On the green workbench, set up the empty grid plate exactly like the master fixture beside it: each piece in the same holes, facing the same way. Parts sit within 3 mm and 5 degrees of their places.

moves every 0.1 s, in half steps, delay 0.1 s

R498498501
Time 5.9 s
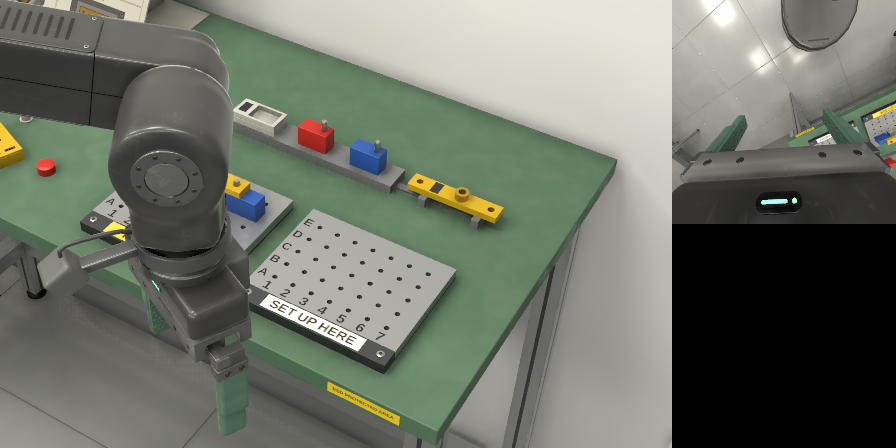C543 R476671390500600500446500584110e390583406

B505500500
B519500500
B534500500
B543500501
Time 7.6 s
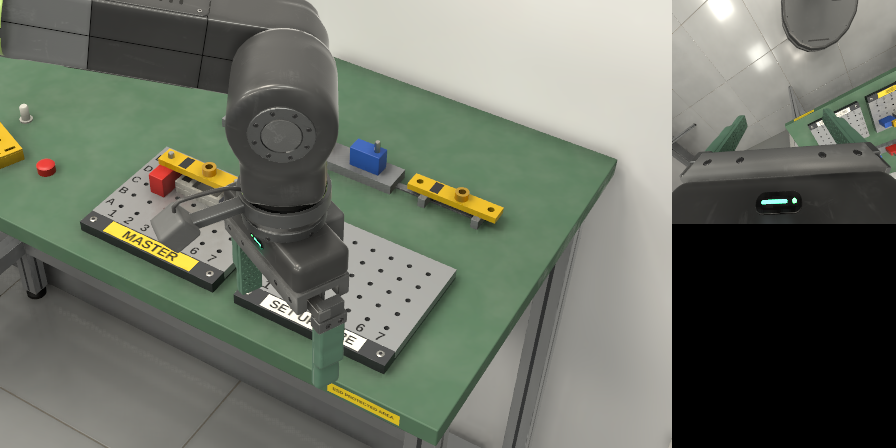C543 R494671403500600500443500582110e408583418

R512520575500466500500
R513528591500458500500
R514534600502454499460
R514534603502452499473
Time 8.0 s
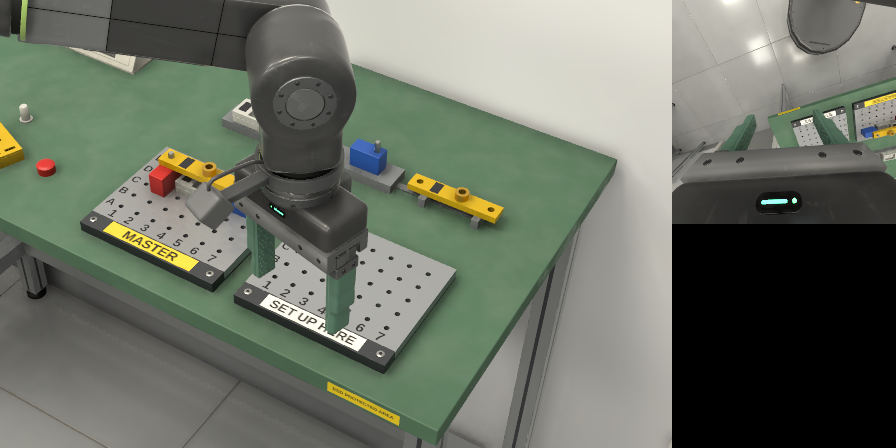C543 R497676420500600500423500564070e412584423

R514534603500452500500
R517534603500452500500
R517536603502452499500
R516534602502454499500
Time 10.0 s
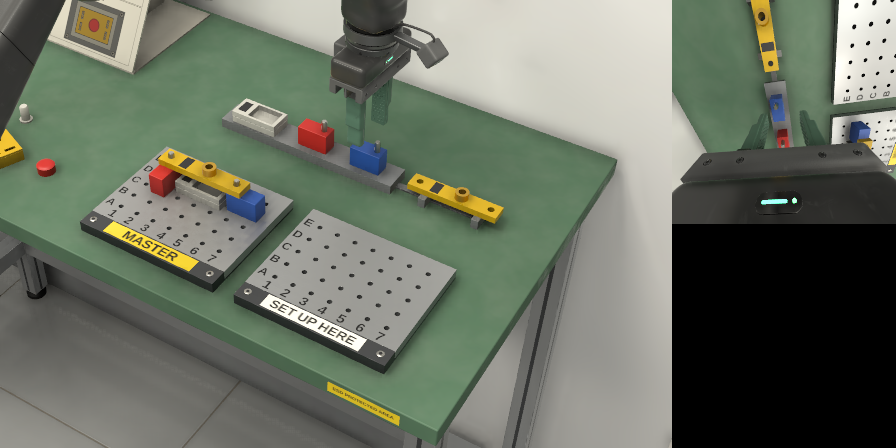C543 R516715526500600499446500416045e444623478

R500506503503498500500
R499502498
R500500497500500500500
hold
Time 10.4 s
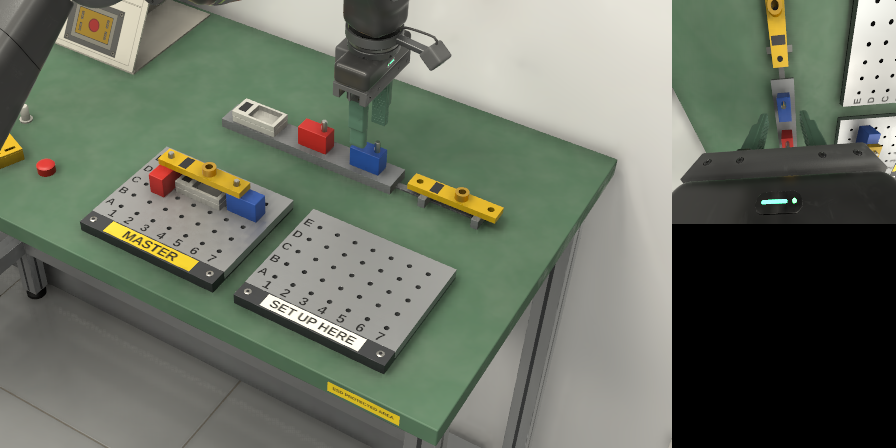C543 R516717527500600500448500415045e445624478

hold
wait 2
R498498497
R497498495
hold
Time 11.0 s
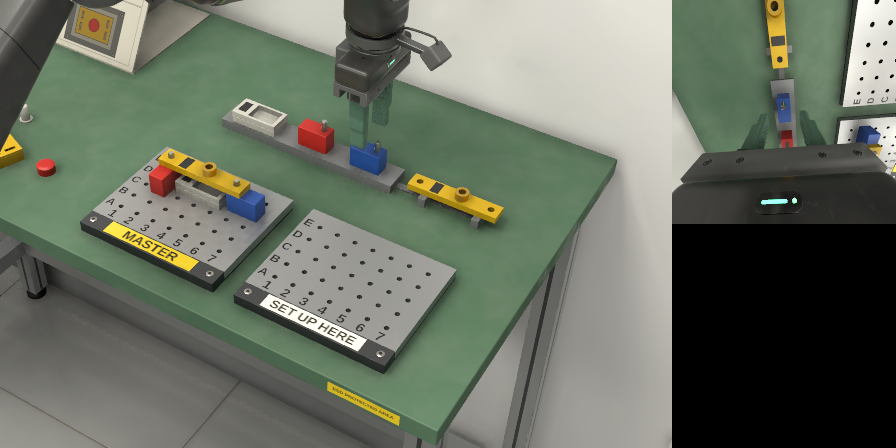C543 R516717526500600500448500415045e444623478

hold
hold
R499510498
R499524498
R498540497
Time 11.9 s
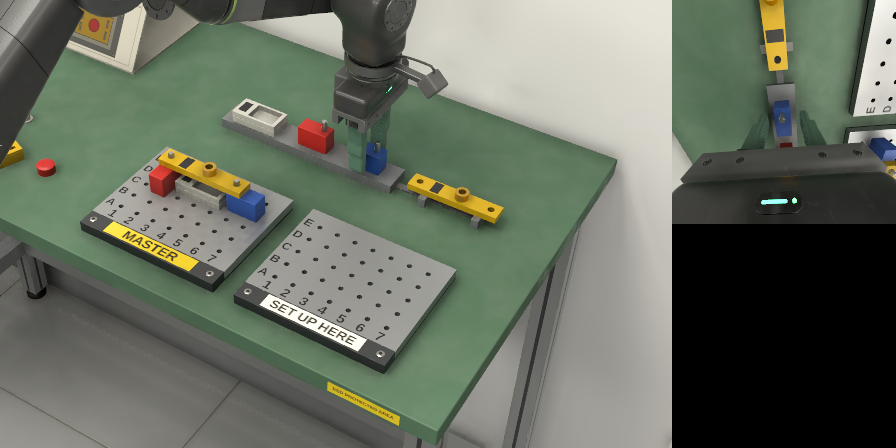C543 R516727526500600500448500415045e446627480

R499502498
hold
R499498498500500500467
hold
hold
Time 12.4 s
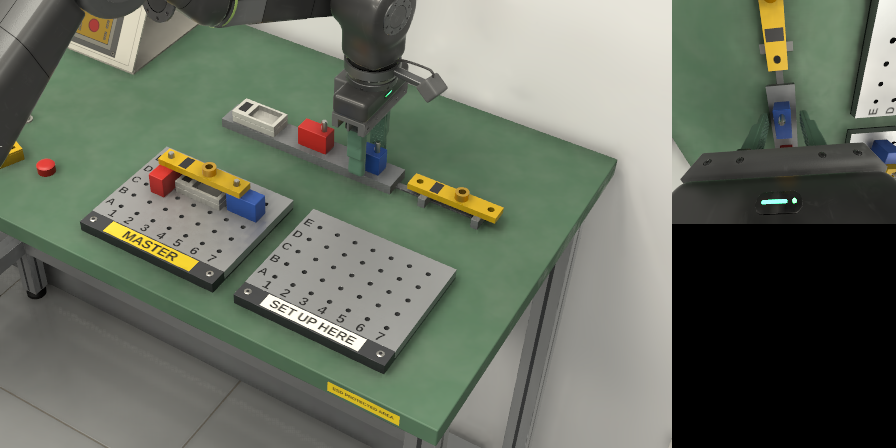C543 R516728526500600500448500415045e447628480

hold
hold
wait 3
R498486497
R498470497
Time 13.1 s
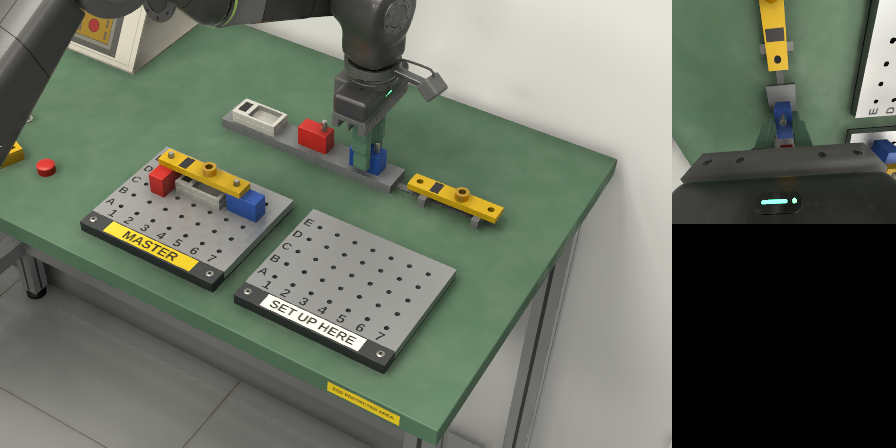C543 R516727526500600500448500415021e446627480

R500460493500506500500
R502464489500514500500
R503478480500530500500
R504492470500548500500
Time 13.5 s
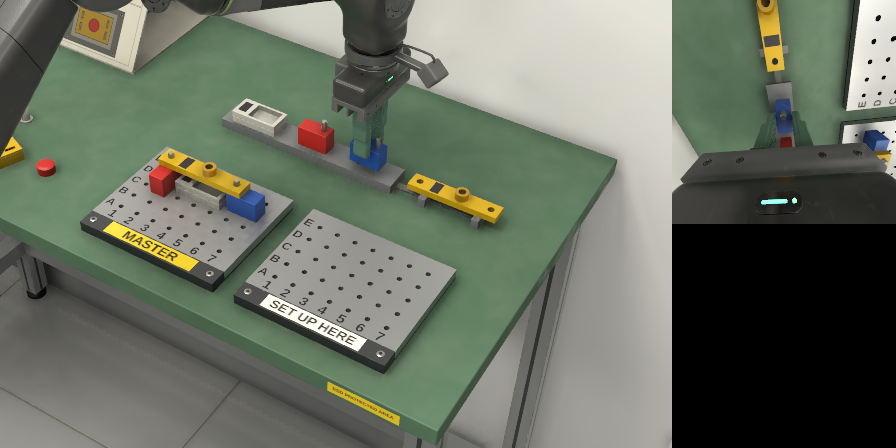C543 R516720525500600500441500419022e445624478

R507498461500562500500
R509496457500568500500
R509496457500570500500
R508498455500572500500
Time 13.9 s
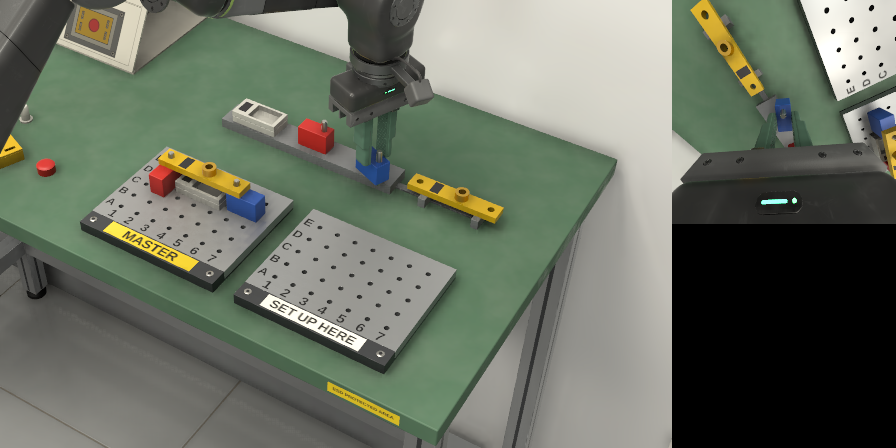C543 R518720517500600500411500454021e446621473

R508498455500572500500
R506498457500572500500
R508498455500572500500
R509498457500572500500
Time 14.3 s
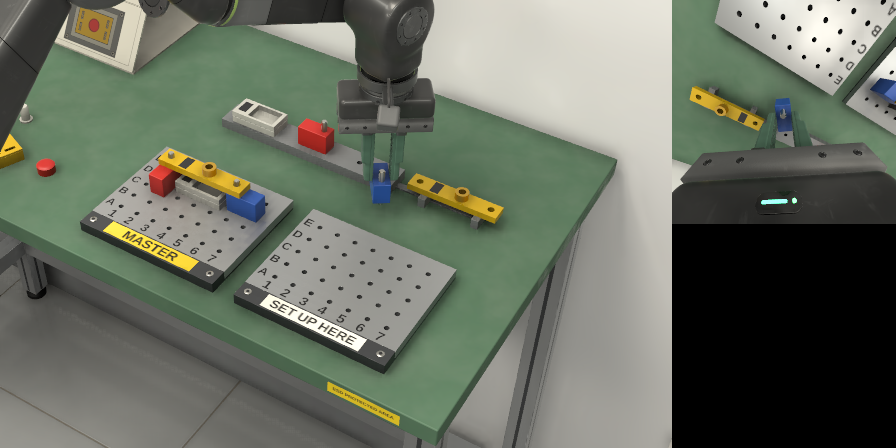C543 R520720507500600500400500507021e447618469

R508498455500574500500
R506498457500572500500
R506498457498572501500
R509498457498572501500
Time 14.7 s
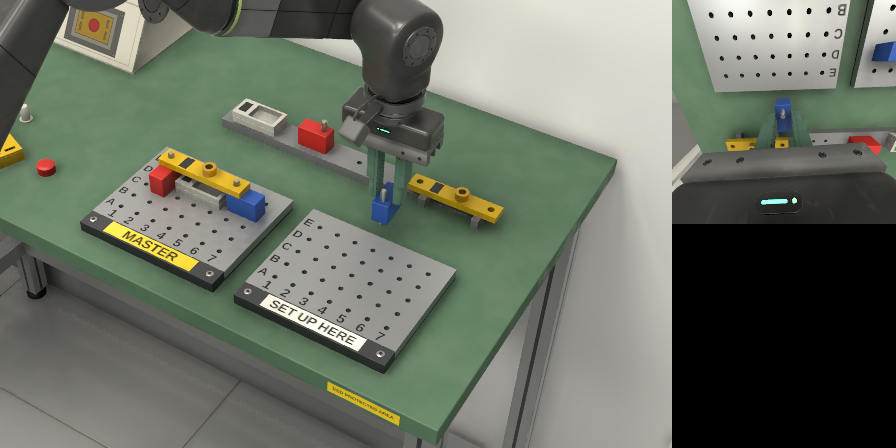C543 R522720498500600500419500559021e448616464

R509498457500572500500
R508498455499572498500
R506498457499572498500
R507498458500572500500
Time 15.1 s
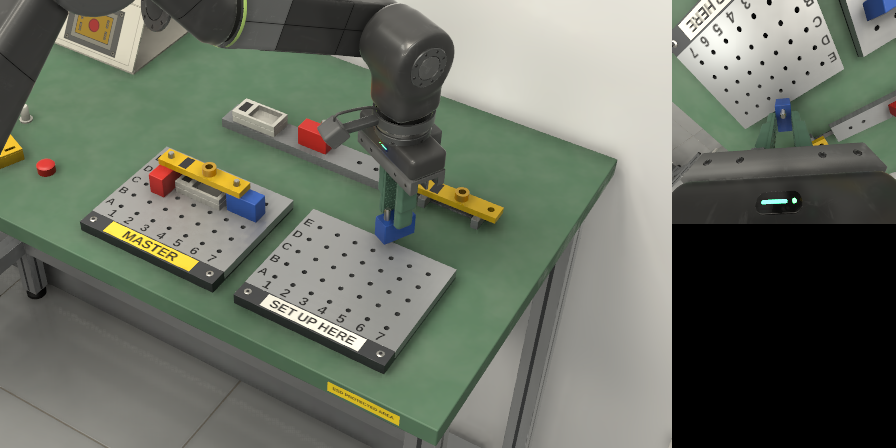C543 R524720489500600500461500592021e449614460

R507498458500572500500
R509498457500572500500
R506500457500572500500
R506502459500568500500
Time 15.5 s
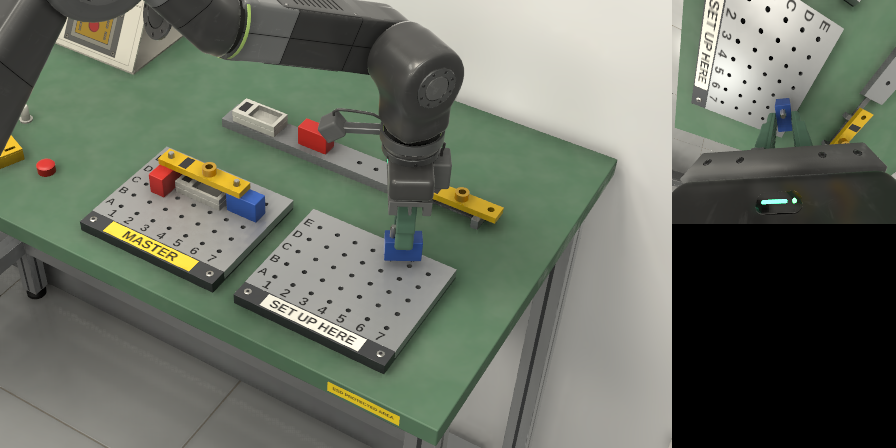C543 R526720480500600500515500599021e450613455

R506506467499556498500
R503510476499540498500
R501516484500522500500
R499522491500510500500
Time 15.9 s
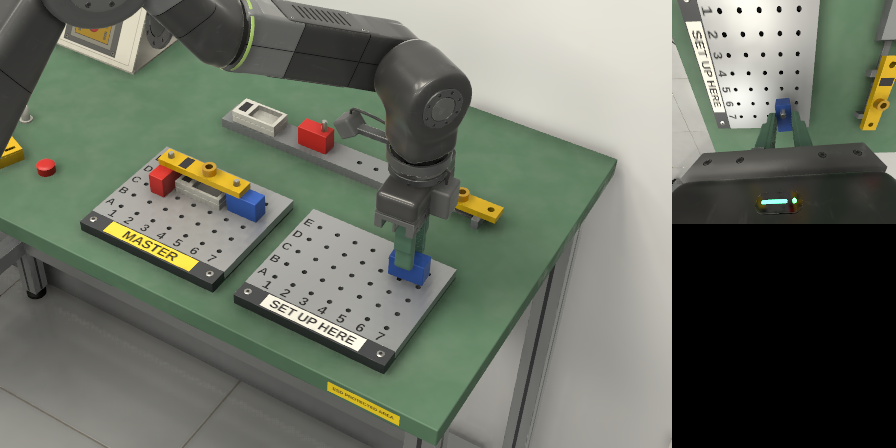C543 R527720474501600500550499586021e451612453

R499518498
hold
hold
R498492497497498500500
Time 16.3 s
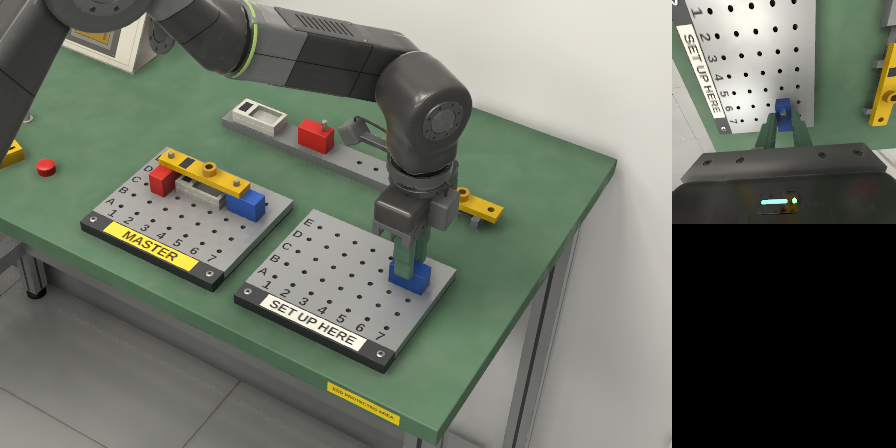C543 R527723473500600501553499585021e452613453

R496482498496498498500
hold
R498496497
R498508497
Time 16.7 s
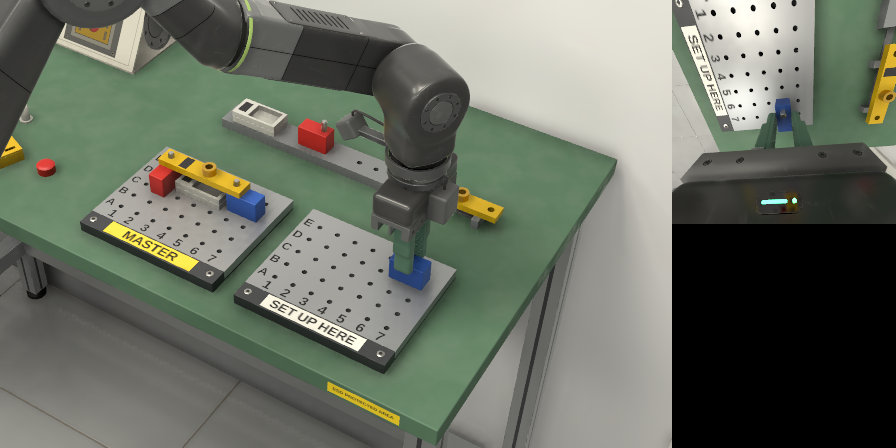C543 R527721473501600500553500585021e451612453

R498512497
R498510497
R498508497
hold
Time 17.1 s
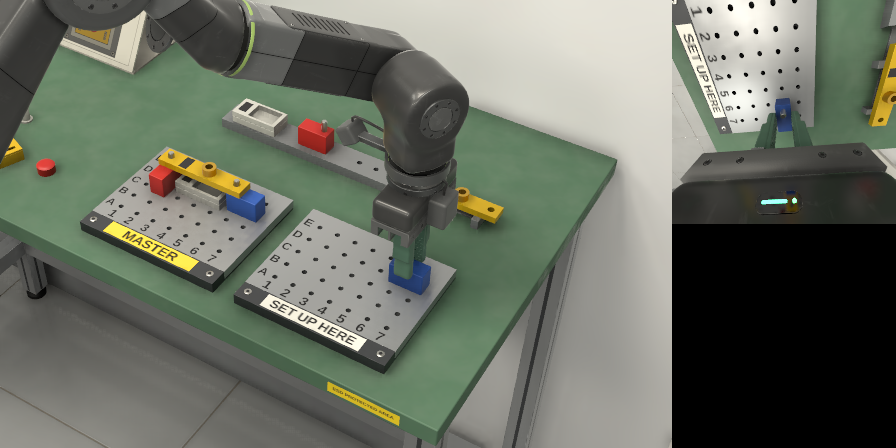C543 R527723473501600500553500585021e452613453

hold
R498506497498500501523
hold
hold
R498506497497498500500
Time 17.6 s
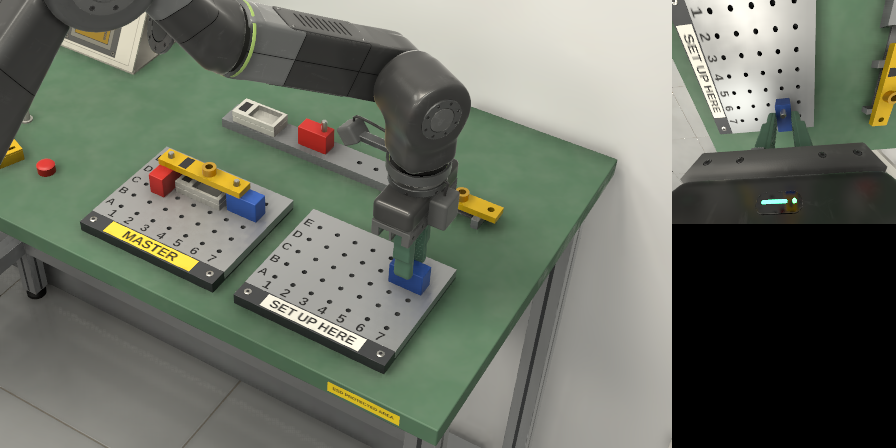C543 R527724473500600499553500585040e452613453

hold
hold
hold
hold
R498498501
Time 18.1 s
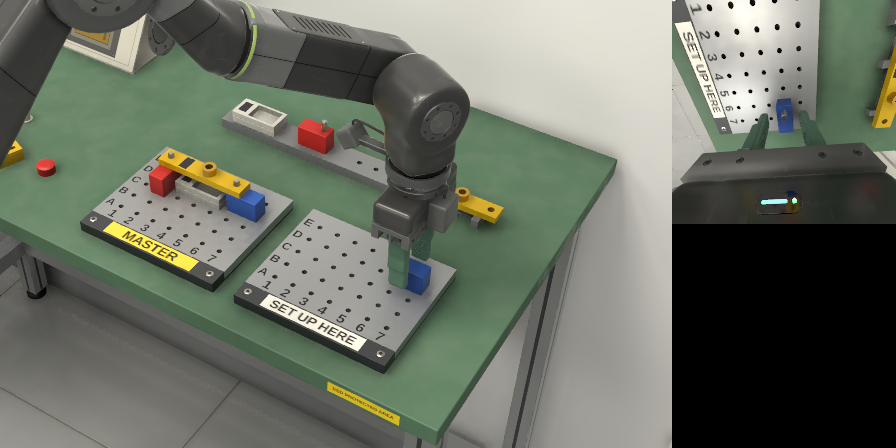C543 R527724473501600499552501585044e452613453

hold
R497498502
hold
R498498501
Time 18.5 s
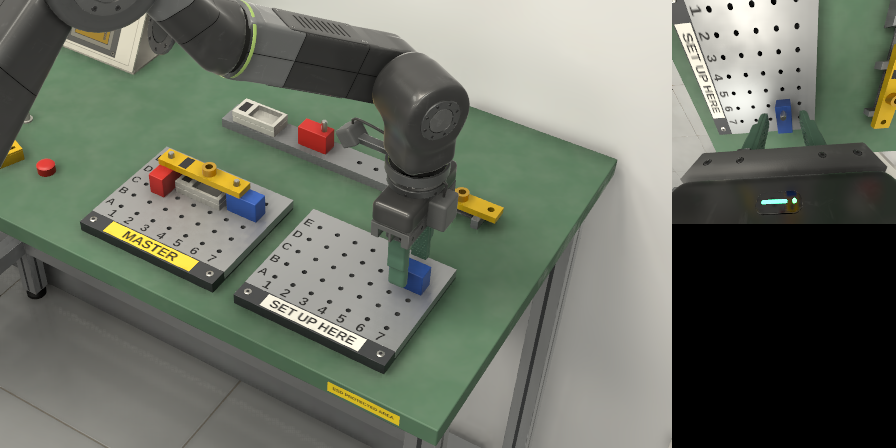C543 R527724473501600499552501585044e452613454

hold
hold
R497484500
R497468500
R497454502
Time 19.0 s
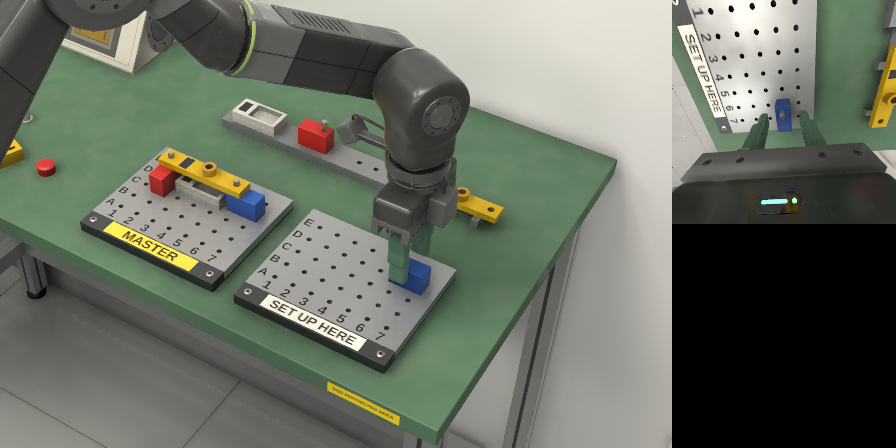C543 R527720473501600499552501585044e451612453

R494452509
R485466528
R476486549
R467496575
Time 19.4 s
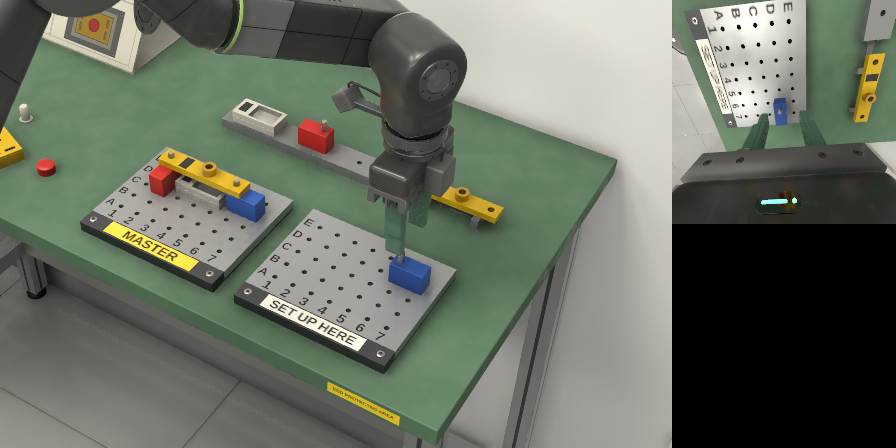C543 R524714479501600499552501585044e447609455

R459498591
R453498600
R451500601501500502500
R454500601
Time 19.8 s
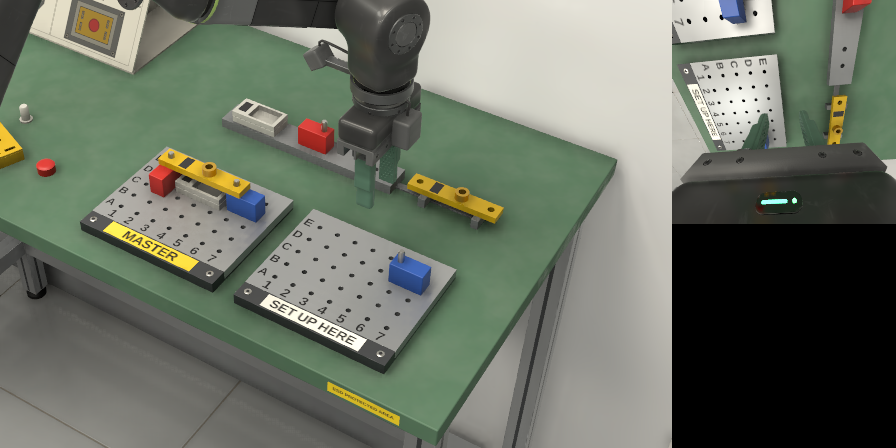C543 R515714501500600498552501585044e442611464

R454498601
R454500601
R455500598
R457506592503500500500
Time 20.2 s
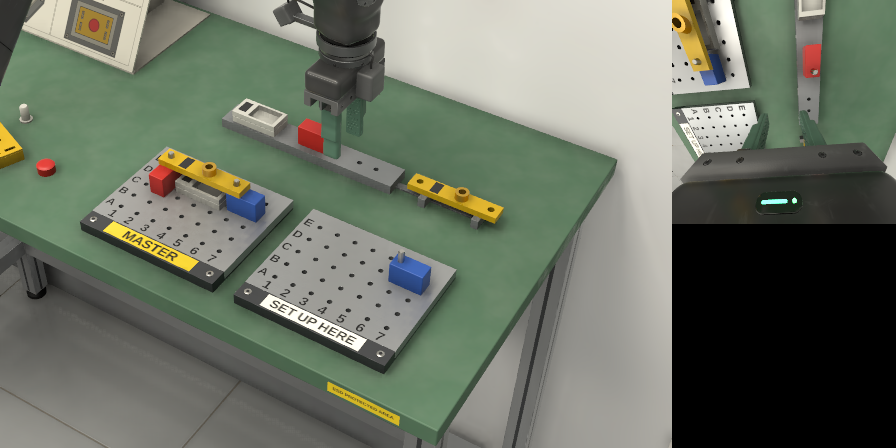C543 R505714523500600498552501585044e437615475

R462512581
R473514558
R484512536
R492506516
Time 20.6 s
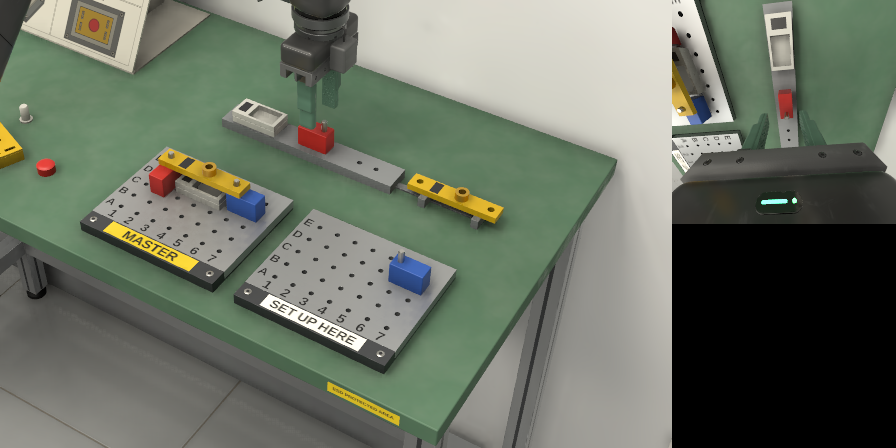C543 R499717537500600499552501585044e435619483

hold
hold
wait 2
R499498496
R500498493
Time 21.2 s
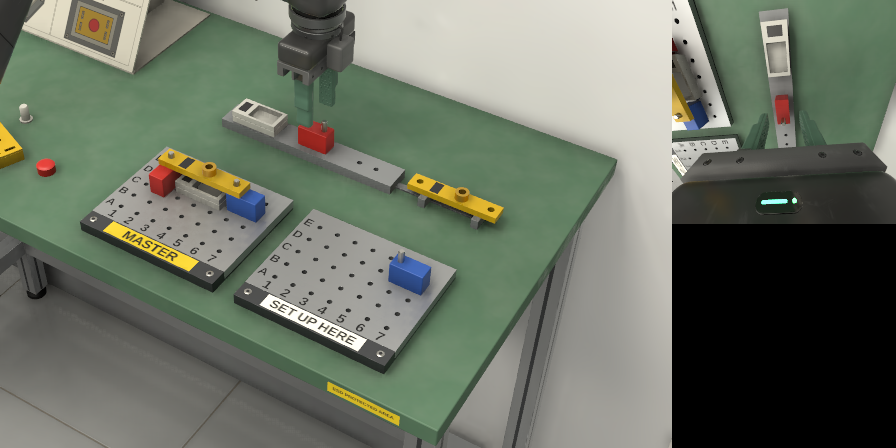C543 R499717538500600500552500585044e435620483

hold
hold
hold
R500512497
R500526497
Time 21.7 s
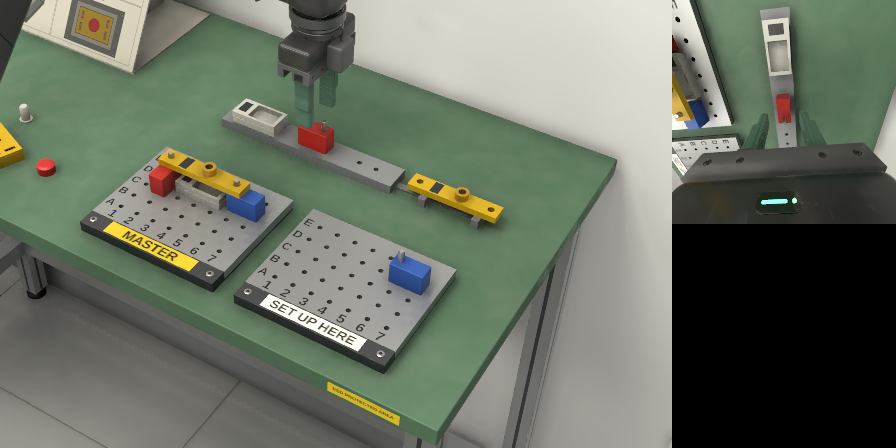C543 R499717537500600500552500585044e435620483

R499538496
R498542497
R498536497
R499522498
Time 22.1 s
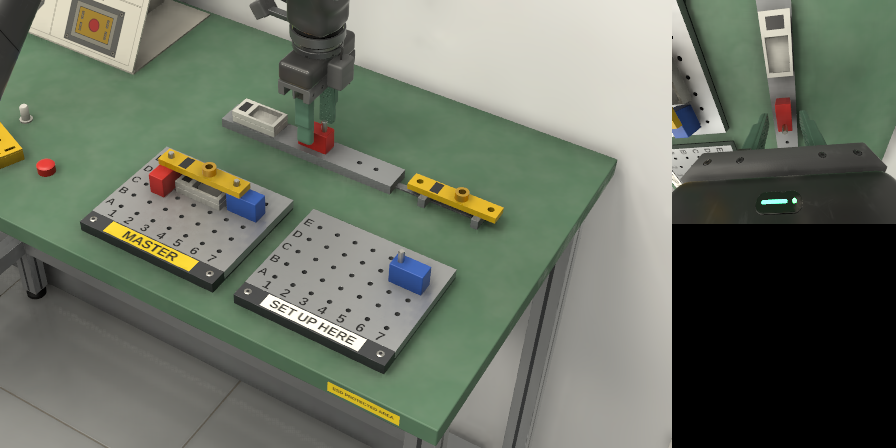C543 R499726537500600499552501585044e437623485

hold
hold
R499498498502500499467
hold
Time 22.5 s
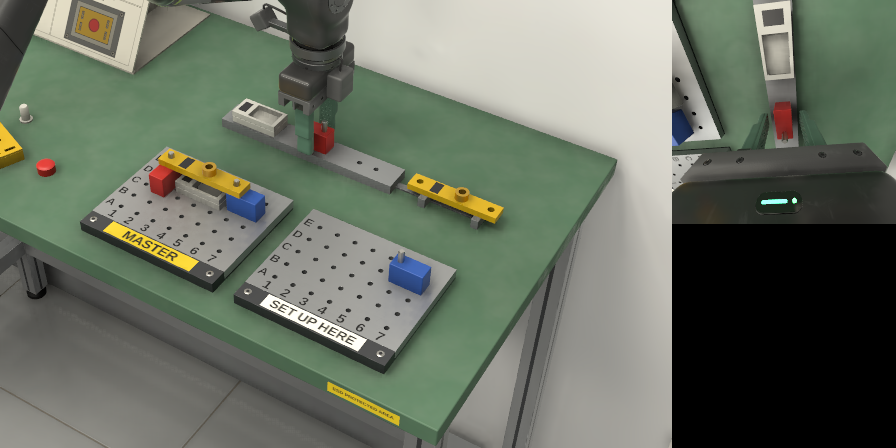C543 R499728537500600500552500585044e437623485

hold
hold
hold
hold
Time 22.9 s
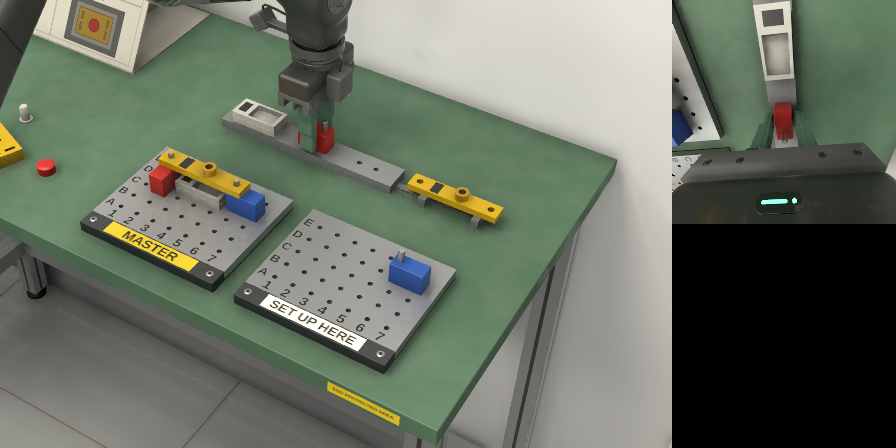C543 R499728537500600500552500585021e437623485

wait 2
R500484497
R499470496500498500500
R499464488500494500500
R501466480500486500500
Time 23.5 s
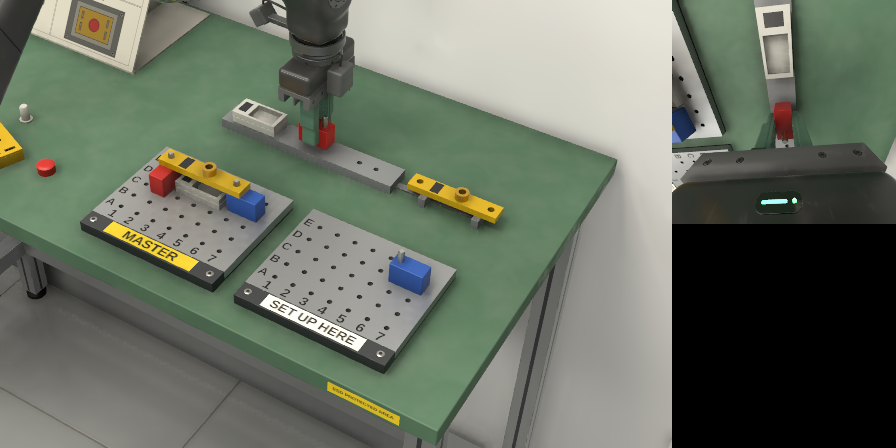C543 R499724537500600500551500586021e436621483

R501478460500468500500
R502490440500450500500
R503498424500436500500
R504498416498428501500
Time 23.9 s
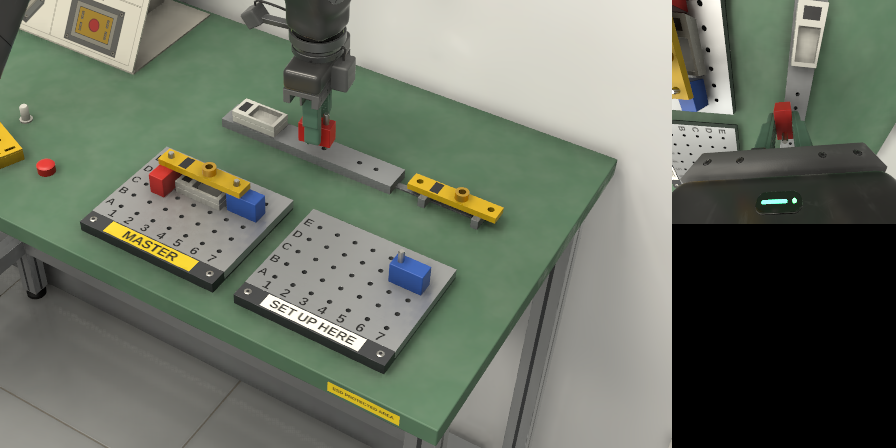C543 R500721527500600500525500597021e435615477

R504498412498424501500
R504498412500424500500
R502498413500424500500
R502498413500424500500
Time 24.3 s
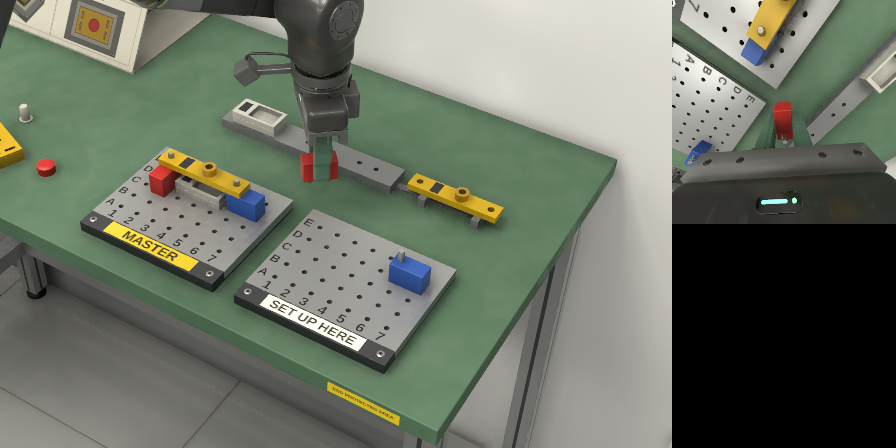C543 R501721508500600501468500595021e436608467

R502498413500424500500
R503500417500428500500
R503506432499442498500
R501512450499458498500
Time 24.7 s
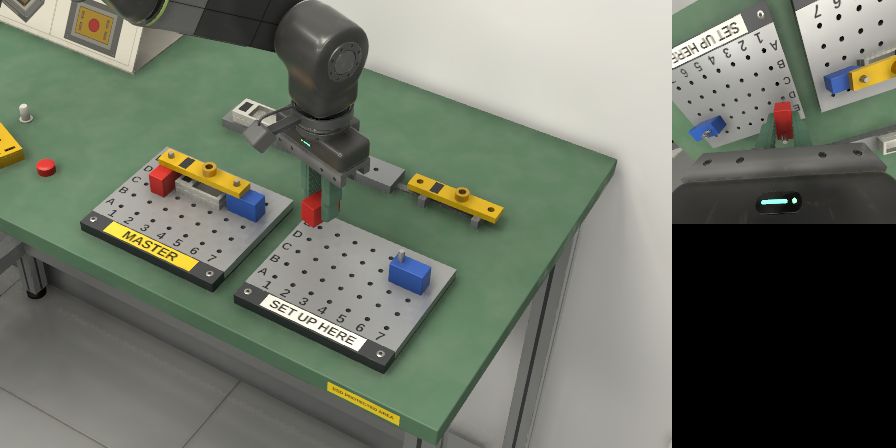C543 R501721490500600501424499565021e436604459

R500512473500476500500
R499510488500490500500
R498506497
R497502500
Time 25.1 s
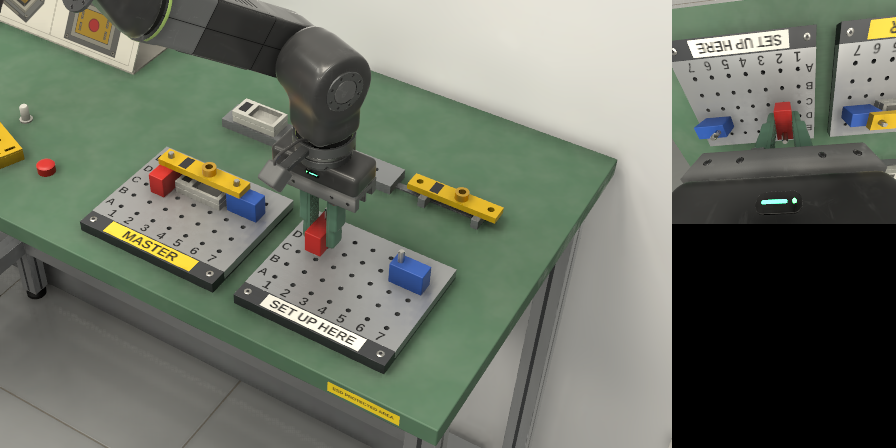C543 R502724485500600501415500552021e437604458

hold
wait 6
R498500501
R498502501
R497506500
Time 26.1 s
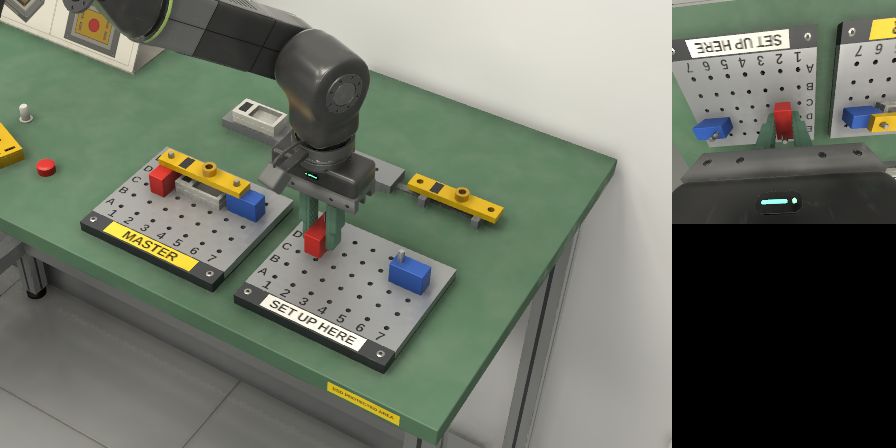C543 R501724485500600501415500552021e438604458

R497508500
R499510498
R499510498
R497512500
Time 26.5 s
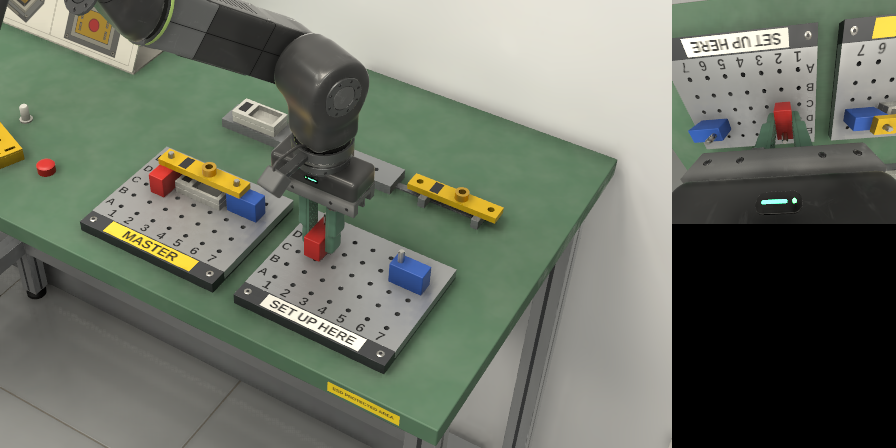C543 R501726485500600501415500552021e438605459

R497506500
R497502500
hold
hold
R499500498500500500523
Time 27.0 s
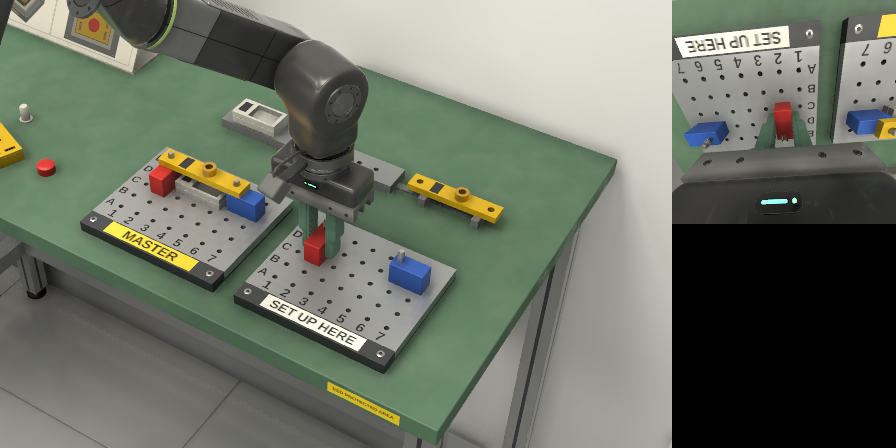C543 R501728485500600500415500552021e439605459

hold
hold
hold
R497500500
hold
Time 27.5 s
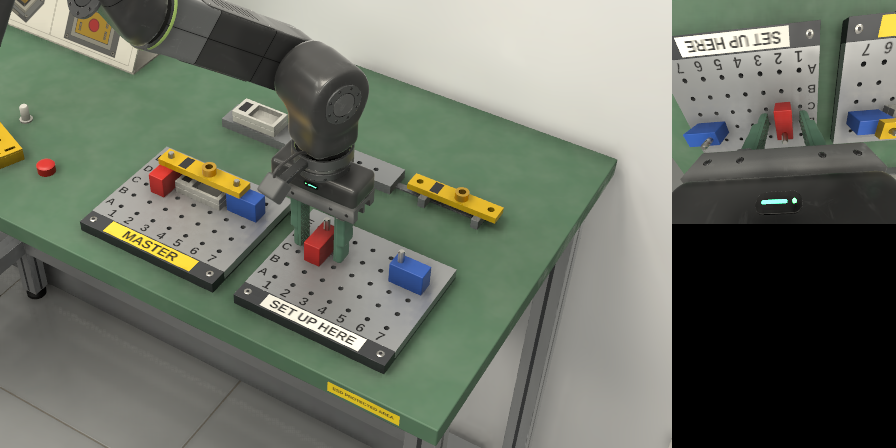C543 R501728485500600500415500552044e439606459

hold
hold
R499482498
R499464498
R497444502500498500500
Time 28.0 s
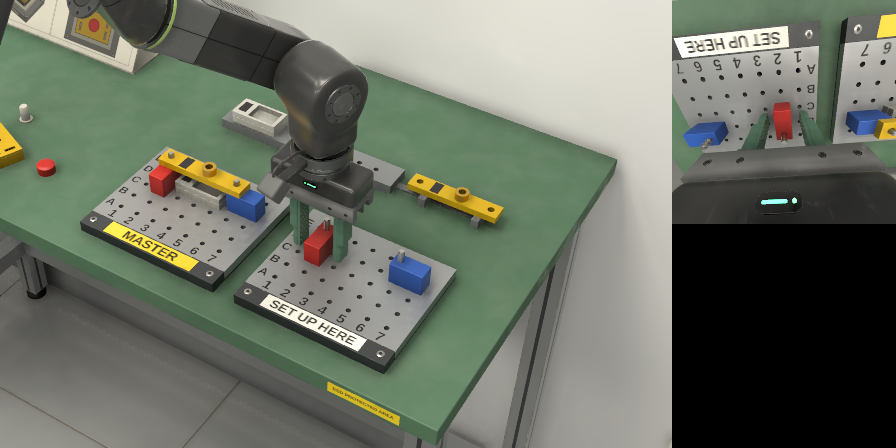C543 R501726485500600500415500552044e437604458

R495436511500492500512
R489446530500478500500
R481470550500462500500
R473488576500446500500
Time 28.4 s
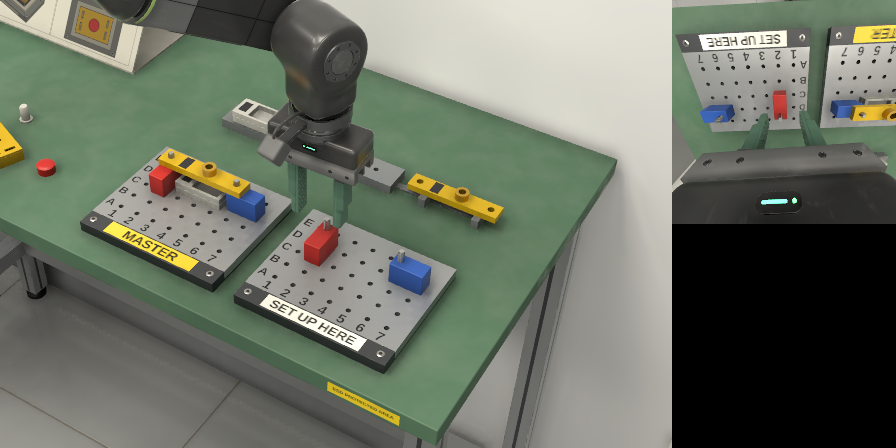C543 R500714490500600500409500542044e432601458

R466496590500436500500
R464498599500430500500
R463500600500428500500
R463500600500428500500
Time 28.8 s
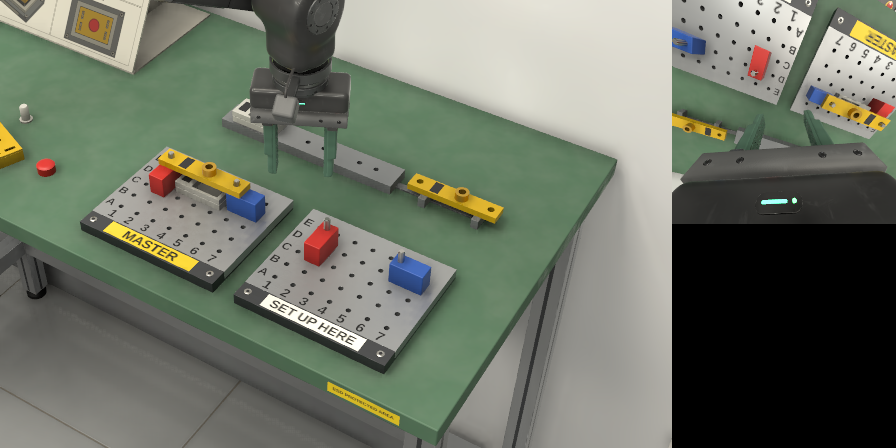C543 R493713510500600500400500494056e429604468

R464498599500428500500
R464500599503428500500
R463504597503430500500
R466514590502434499500
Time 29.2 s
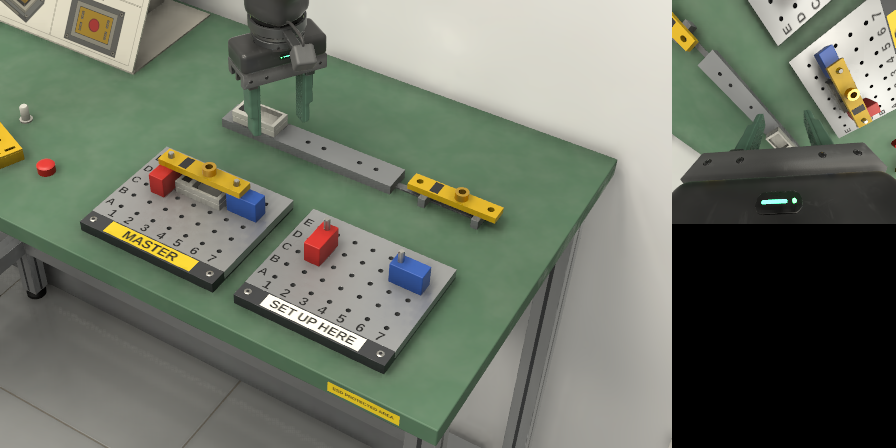C543 R486714532500600500418500443056e426610479

R471526580500442500500
R479530557500458500500
R487528534503474500500
R495516513503488500500
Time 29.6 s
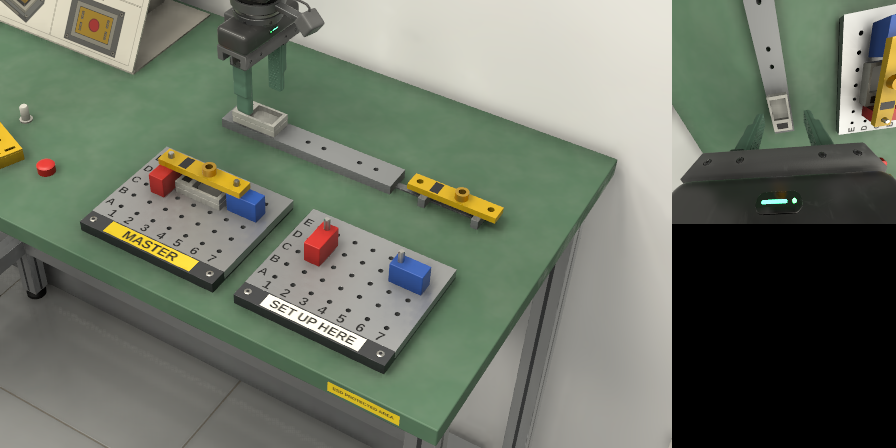C543 R480720548500600499446499416056e425618488

hold
hold
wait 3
R499498496
hold
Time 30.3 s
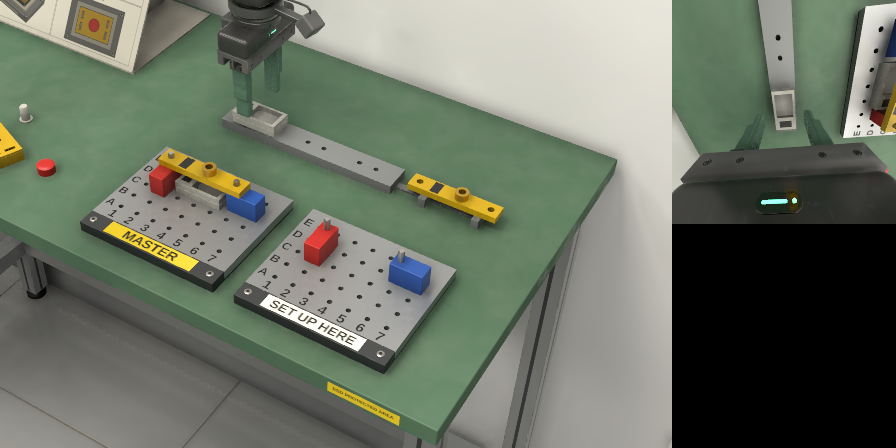C543 R480721549500600500448500415056e425618488

hold
R500498497
hold
R500500497
R500508497
R500516497
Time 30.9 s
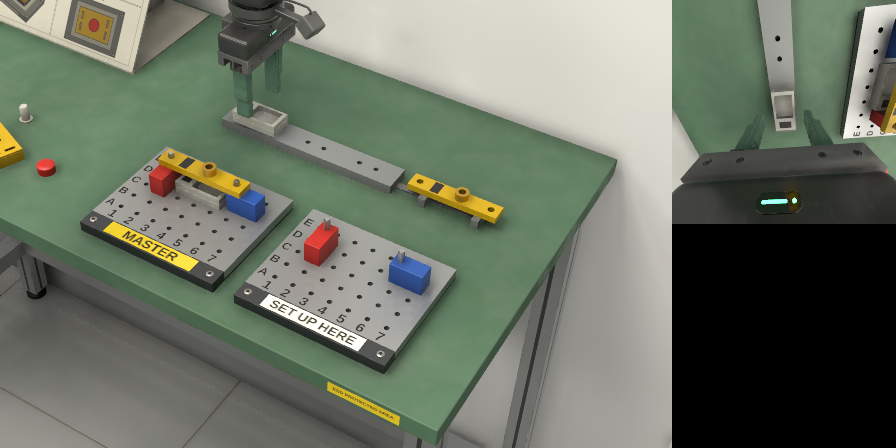C543 R480722549500600500448500415056e425618488

R499526496
R499530496499500498500
R500524497
R500514497
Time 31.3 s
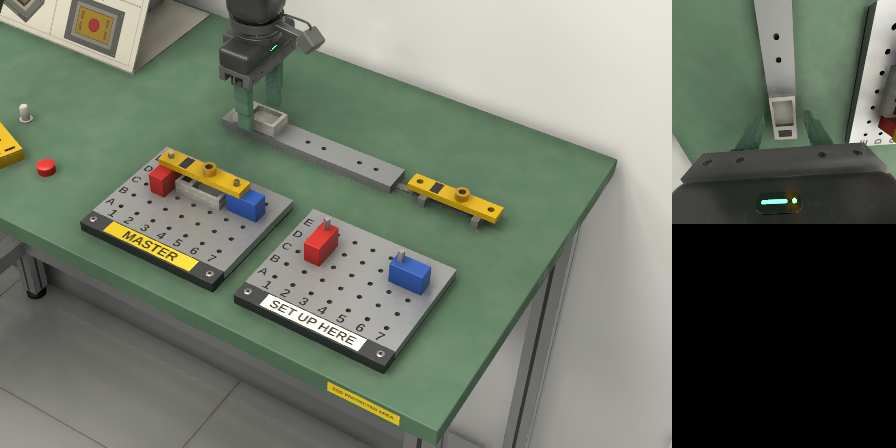C543 R480728549500600500448500415056e426621490

hold
hold
R499498498500500500467
hold
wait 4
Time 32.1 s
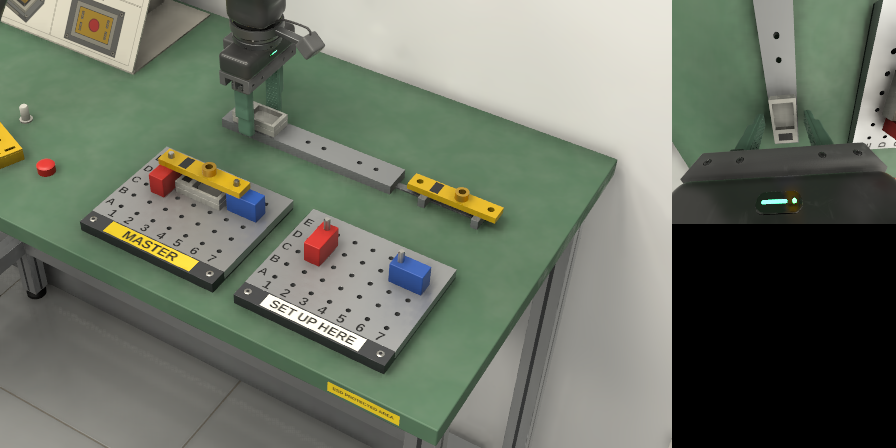C543 R480729549500600499448500415056e426621491

hold
hold
hold
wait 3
R500484497
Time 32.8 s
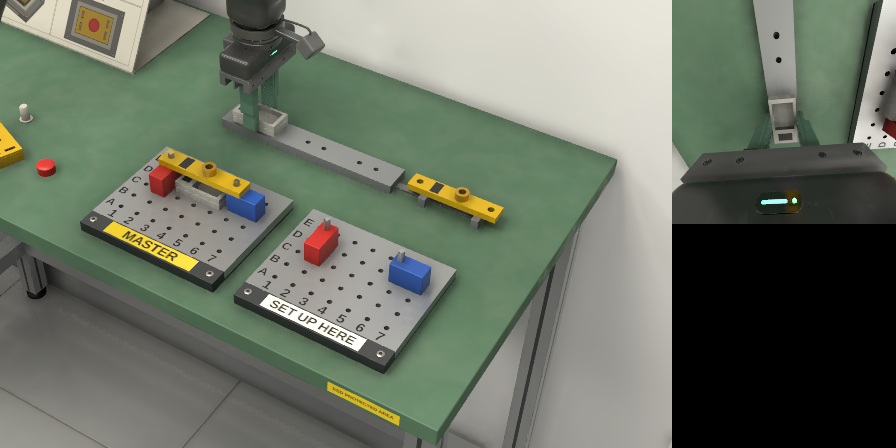C543 R480729549500600499448500415033e426621491

R499464496
R504438488
R510424476
R521430453
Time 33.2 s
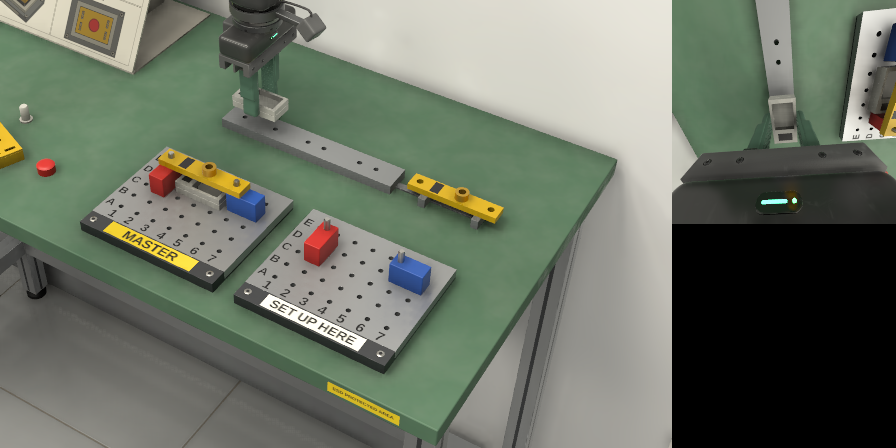C543 R481717546501600500448500415033e425616486

R533446432
R541470417
R547488408
R547498403
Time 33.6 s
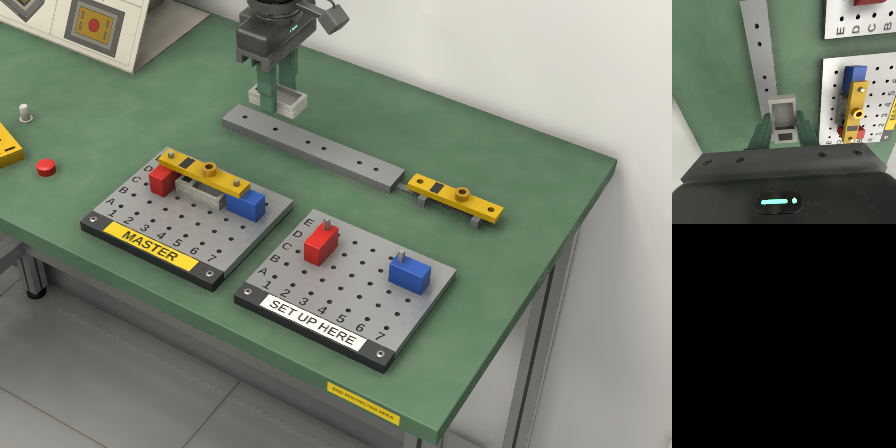C543 R490710530500600500448500415033e427609476

R547498403
R547498403
R547498403
R547498403
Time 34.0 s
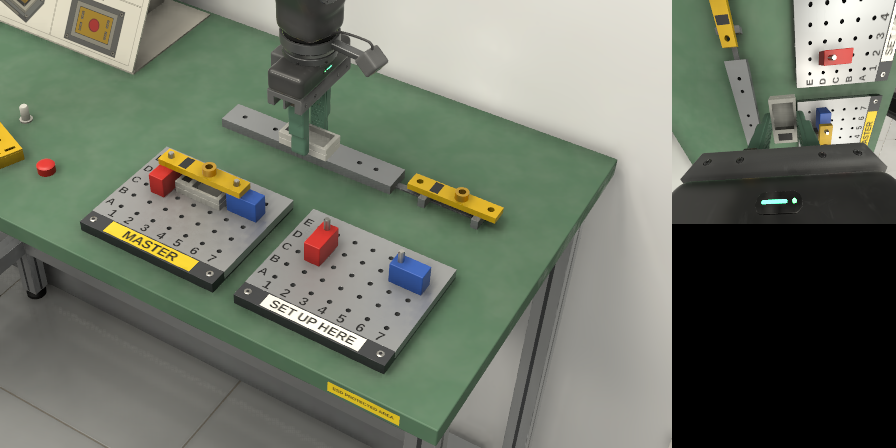C543 R500710509500600500448500415033e432605466

R548498405
R546502406
R542506411
R534518427
